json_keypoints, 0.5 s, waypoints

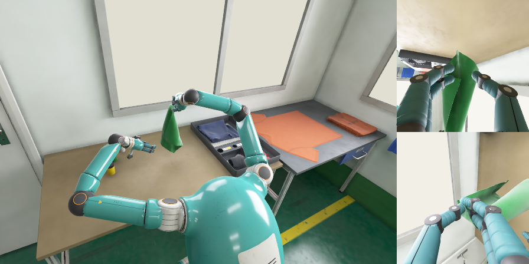R 609 -3 1188, 82 1 -57, -57 -1 -82, 0, tips 0 -1 144, 12 3 146, -12 3 148. L 557 161 985, 31 -76 -57, 93 38 0, 32, tips 0 25 146, 12 -24 147, -12 -24 147. Base. Camera -370 435 1727, 70 -45 -55, -49 -87 8
{"right": {"points": [510.7, -4.5, 1256.9, 614.6, -3.4, 1196.2, 603.2, -3.5, 1179.8], "thumb": [0.0, -1.0, 144.0], "index": [11.5, 3.4, 146.1], "middle": [-11.5, 3.2, 148.2]}, "left": {"points": [519.4, 252.4, 1053.5, 580.8, 171.2, 984.8, 532.5, 151.4, 984.9], "thumb": [0.0, 25.3, 145.5], "index": [11.5, -24.0, 147.1], "middle": [-11.5, -24.0, 146.6]}, "base": [0.0, 0.0, 0.000]}

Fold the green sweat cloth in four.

{"right": {"points": [510.6, -4.4, 1256.9, 614.6, -3.4, 1196.2, 603.1, -3.6, 1179.8], "thumb": [0.0, 19.4, 130.7], "index": [11.5, -13.6, 137.1], "middle": [-11.5, -18.4, 135.5]}, "left": {"points": [519.4, 252.4, 1053.5, 580.9, 171.2, 984.8, 532.4, 151.4, 984.9], "thumb": [0.0, 25.5, 145.5], "index": [11.5, -24.1, 147.1], "middle": [-11.5, -24.1, 146.5]}, "base": [0.0, 0.2, 0.000]}
